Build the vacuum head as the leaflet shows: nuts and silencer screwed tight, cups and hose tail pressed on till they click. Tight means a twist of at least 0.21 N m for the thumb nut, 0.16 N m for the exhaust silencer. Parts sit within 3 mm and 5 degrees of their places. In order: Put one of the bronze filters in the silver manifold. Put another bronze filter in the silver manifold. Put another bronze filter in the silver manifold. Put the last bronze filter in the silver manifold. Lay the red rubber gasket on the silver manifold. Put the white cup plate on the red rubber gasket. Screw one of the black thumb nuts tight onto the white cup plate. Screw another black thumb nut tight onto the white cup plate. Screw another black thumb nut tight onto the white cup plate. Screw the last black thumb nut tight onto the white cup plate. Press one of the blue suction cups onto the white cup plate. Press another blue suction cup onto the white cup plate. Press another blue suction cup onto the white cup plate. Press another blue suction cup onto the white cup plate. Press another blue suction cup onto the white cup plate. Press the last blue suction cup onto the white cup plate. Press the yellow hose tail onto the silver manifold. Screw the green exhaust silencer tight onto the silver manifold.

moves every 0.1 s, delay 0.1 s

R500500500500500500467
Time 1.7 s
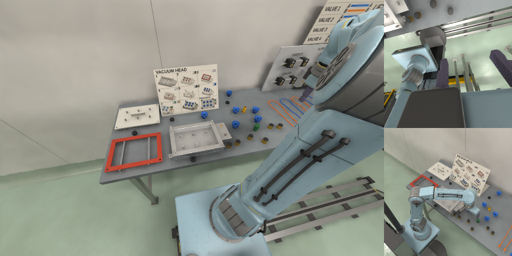C548 R606573347500600500598500521072e556518282

R500506501
R500515503500501500500
R500527505500502500500
R499538507500503500500
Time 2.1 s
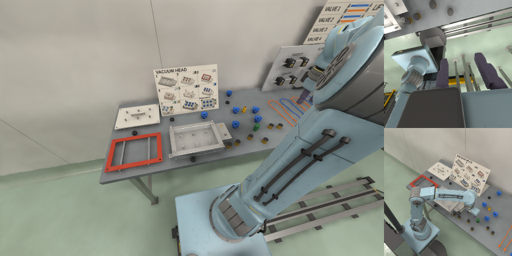C548 R606580348500600500598500520039e558519283

R499546508500504500500
R499548509500503500500
R499549509500503500500
R499548509501504500500
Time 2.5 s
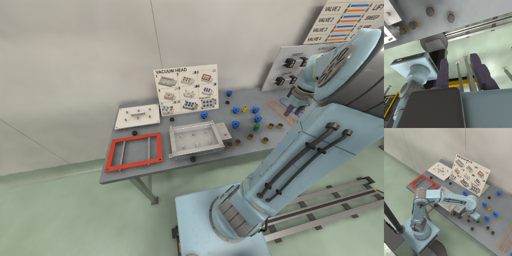C548 R605601352500600499599500515039e563521289

R499549509501504500500
R500548509500504500500
R499549509500504500500
R499549509500503499500e522515522
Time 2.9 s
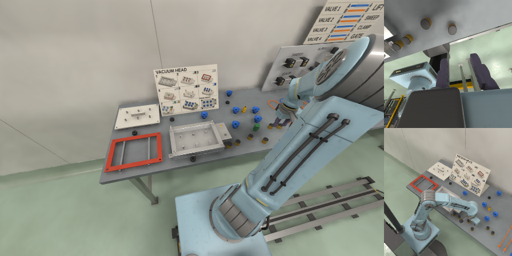C548 R605623356499600500600501509039e571526298

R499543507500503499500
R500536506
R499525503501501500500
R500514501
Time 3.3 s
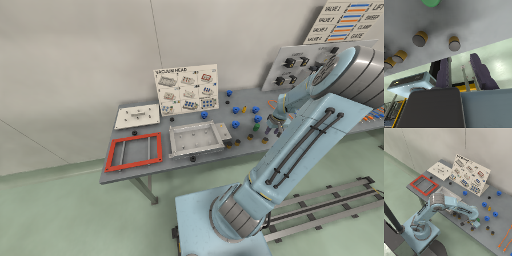C548 R604639358500600500600500506039e578531305

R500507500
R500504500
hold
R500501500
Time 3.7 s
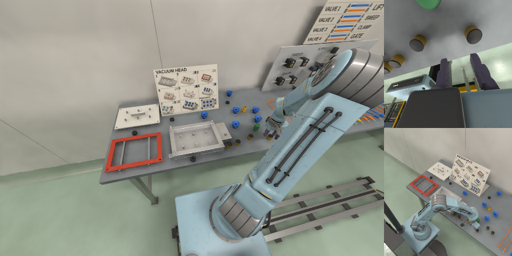C548 R605641358500600500600500506039e579532306

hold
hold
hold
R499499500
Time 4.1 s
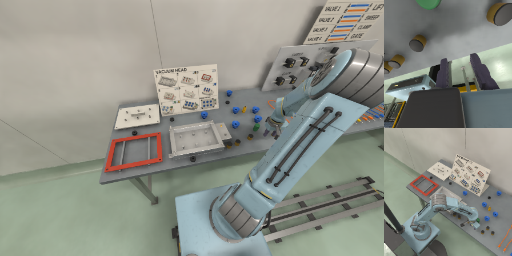C548 R605641358500600500600500506039e579532307

R492498502
R483497505
R471495509
R464494512
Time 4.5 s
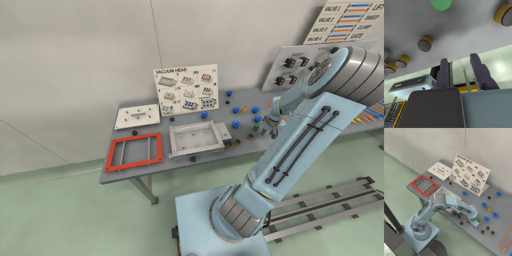C548 R599640360500600500600500506039e577531307

R467497511
R474501508
R484504505
R492505503
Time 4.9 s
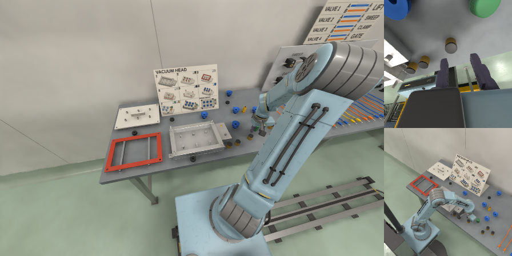C548 R586640364500600500600500506039e570530310

R498504501
R500503500
hold
hold
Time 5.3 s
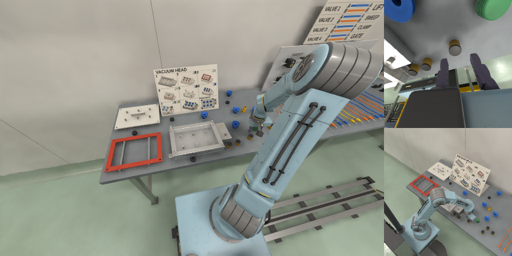C548 R585641364500600500600500506039e570531311

hold
R499510499
R499520498
R499524499499500500500
R500523499
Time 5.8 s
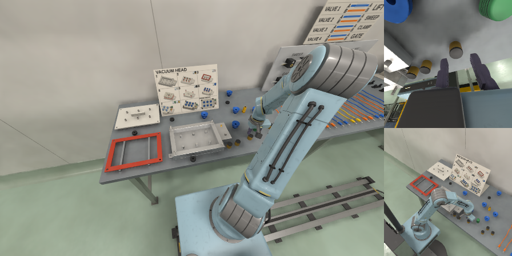C548 R585647364500600500600500506039e572533315

R500518500
R501512500
R501506500
R501502500
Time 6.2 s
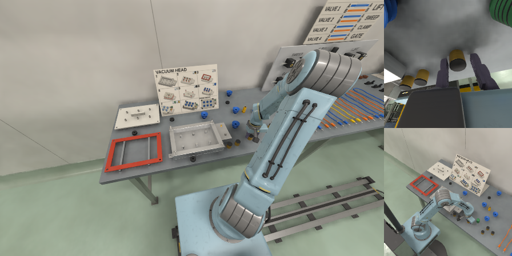C548 R585654364500600500600500506039e573536318

hold
R501500500500500500481
hold
hold
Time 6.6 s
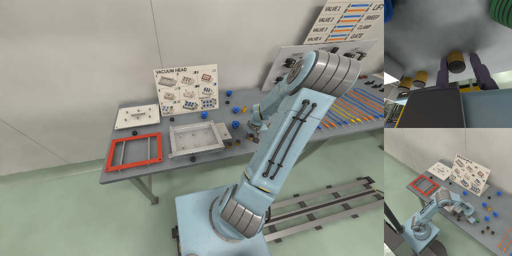C548 R585654364500600500600500506030e574536319

hold
hold
hold
hold
R500500500500500500490
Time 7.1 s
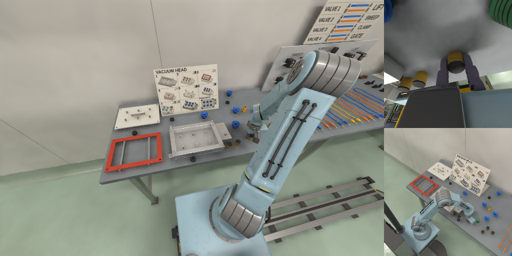C548 R585654364500600500600500506027e574536319

hold
hold
hold
hold
R499490500
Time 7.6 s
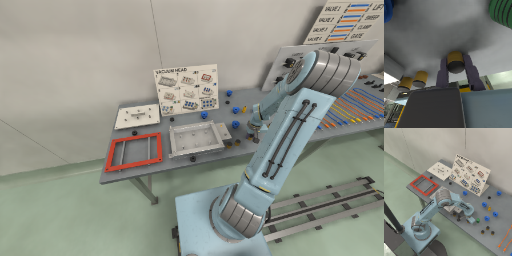C548 R585654364500600500600500506026e574536319

R496479500
R482473500
R466473500
R454479500500501500500
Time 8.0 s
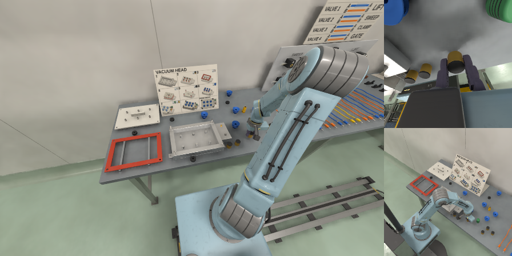C548 R580645364500600500600500506026e566530312

R449488500
R447494501
R448495501500501500500
R446496500
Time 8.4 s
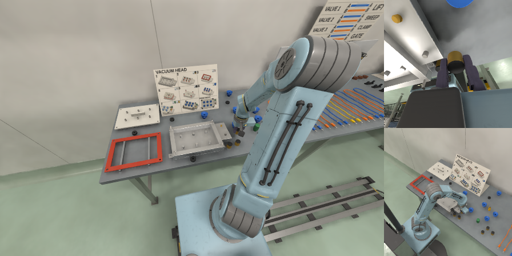C548 R558640364500600500600500504026e554527311

R447496500
R448496500500501501500e482499503
R447496500e482500504
R447496501499501500500e479502505
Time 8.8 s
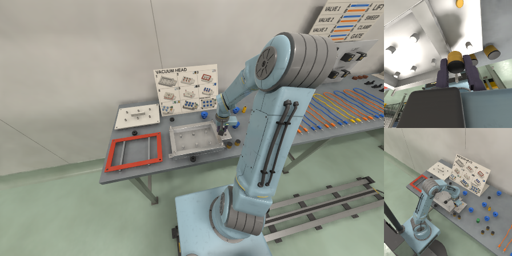C548 R534638364500600500600500503026e545526312

R447496501499501500500
R447496500
R446496500500501500500
R447497500
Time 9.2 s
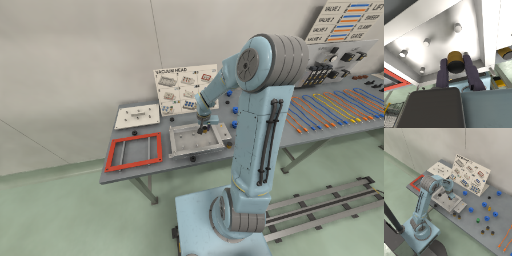C548 R510636364500600499600500501026e535528314

R448498500500501501500
R449503500
R453508501
R470514501500501500500
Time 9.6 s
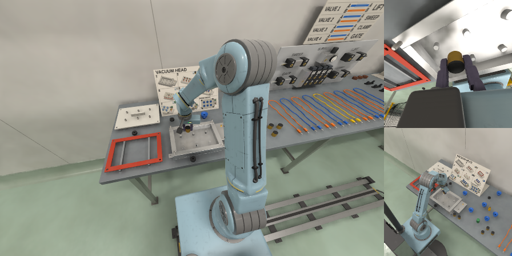C548 R490636364500600499600500500026e527530317

R487515500
R497511500
R499506500
R500503499
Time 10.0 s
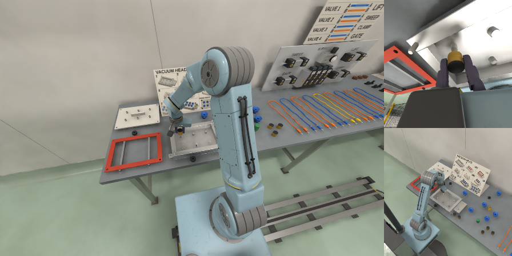C548 R482642365500600499600500499026e521534322

hold
hold
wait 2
R501504501
R502507502
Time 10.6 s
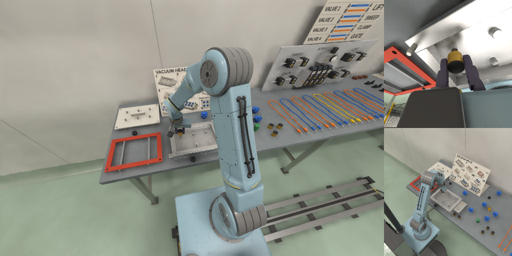C548 R482643364500600499600500499026e520534322

R501508502
R501507501
R500506500
R500506500
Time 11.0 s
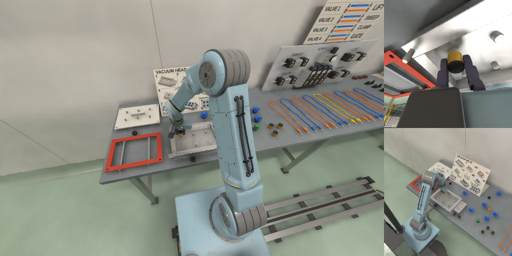C548 R483646365500600499600500499026e520536324

R500506500
R500507500
R500507500
R500507500
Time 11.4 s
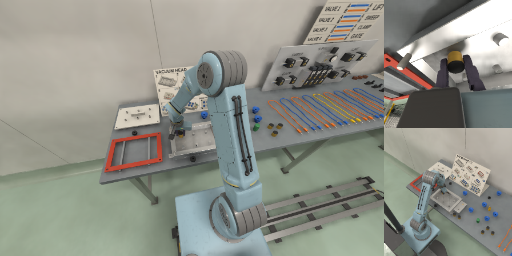C548 R482649365500600499600500499026e519537325

R500505500
R500503500
hold
hold
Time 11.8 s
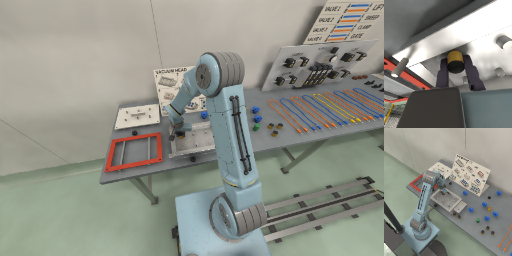C548 R482651365500600500600500499026e518538326

R500502500500500500515
R500502500500500500507
hold
hold
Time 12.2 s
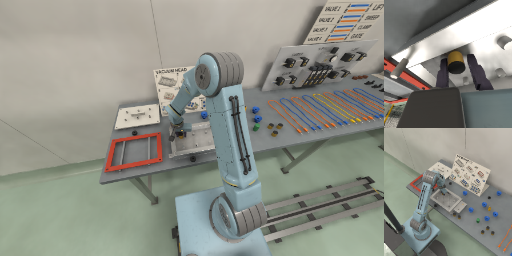C548 R482651365500600500600500499034e518538326

R500499500
R499499500
R498493500
R498484500
R499478509
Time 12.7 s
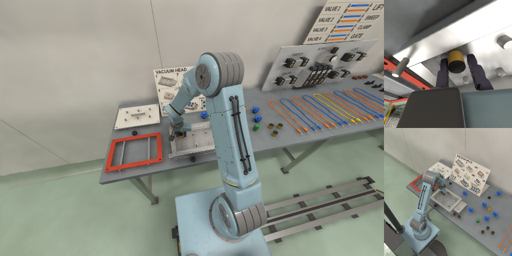C548 R482649365500600500600500499034e519537324

R498475525
R509478526500501500500e514499504
R530487511500502500500e522493497
R546493498500502500500
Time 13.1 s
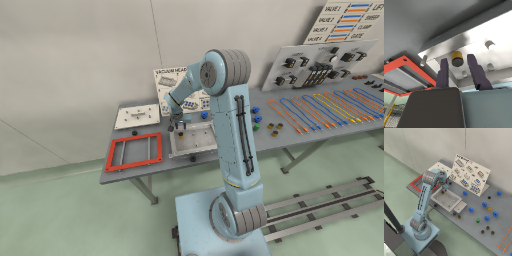C548 R485640373500600500600500498034e525535324

R550496491500502500500
R551498488500502500505
R551499487500502500500
R549499488500502500500
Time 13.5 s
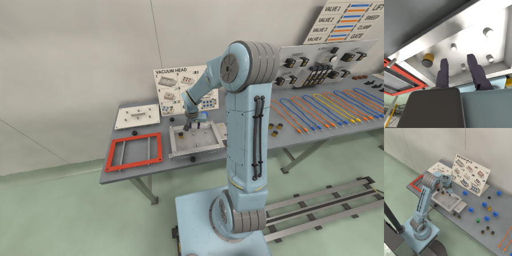C548 R507638369500600500600500495039e535529317

R550498488500502500500
R550498488500502500500
R550499487500502500500
R550499487500502499500
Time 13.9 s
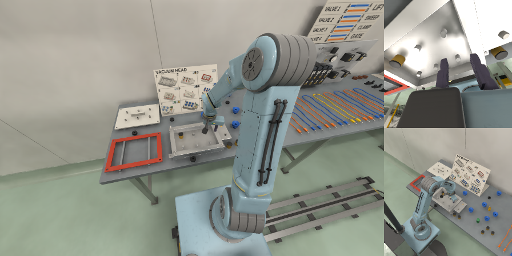C548 R529637364499600500600501492039e545526310

R550499488500502499500
R549500488500502500500
R551503487500502500500
R544508489
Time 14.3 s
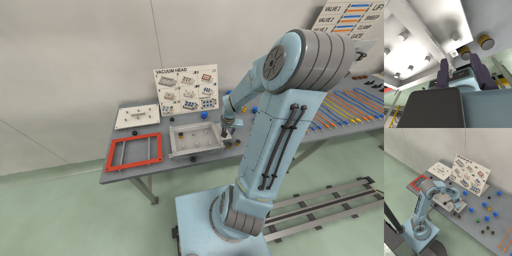C548 R551637358500600500599500489039e552524305

R533514492500501500500
R520516496
R509514498500501499500
R501509500
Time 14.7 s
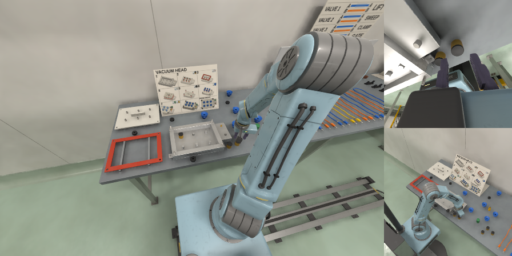C548 R563642355499600500599501488039e557526307

R499505500
hold
hold
hold
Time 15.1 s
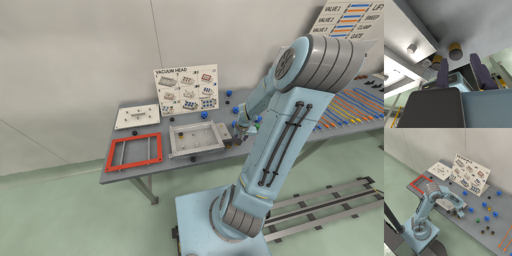C548 R564645355500600500599500487039e558527309

R500511499
R500522499
R500521499
R500514499
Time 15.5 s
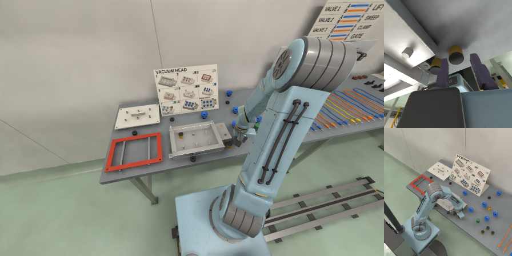C548 R564651354500600500599500487039e559530315

R500508499
R501503500
hold
R501500500500500500481
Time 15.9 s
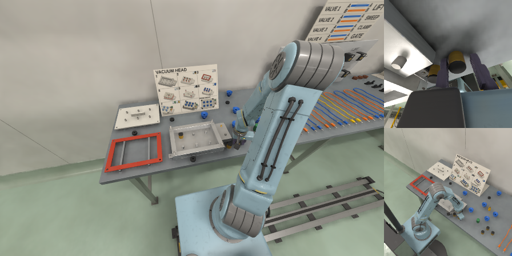C548 R564654354500600500599500487039e560531317

hold
hold
hold
hold
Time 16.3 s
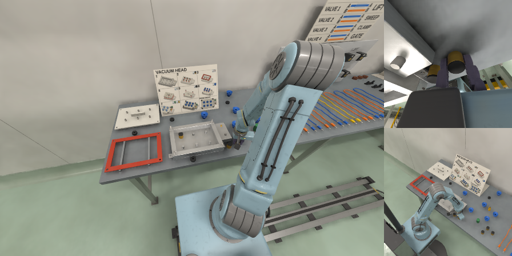C548 R564654354500600500599500487027e560531317

hold
R500500500500500500490
hold
hold
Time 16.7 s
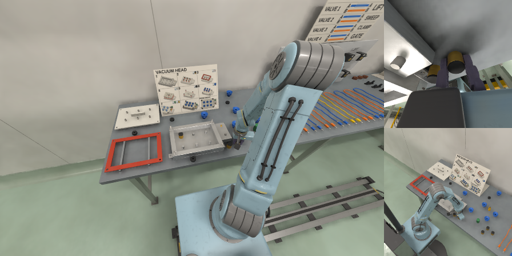C548 R564654354500600500599500487027e560531317

hold
hold
R500490500
R499479500
R493467499500499500500
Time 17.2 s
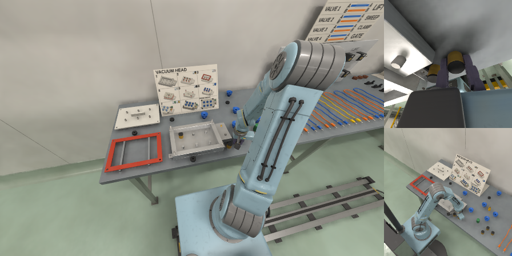C548 R564651354500600500599500487027e559529313

R485461498500497500500e488483466
R473465497500497500500
R462473496499497501500
R454485495499497501500
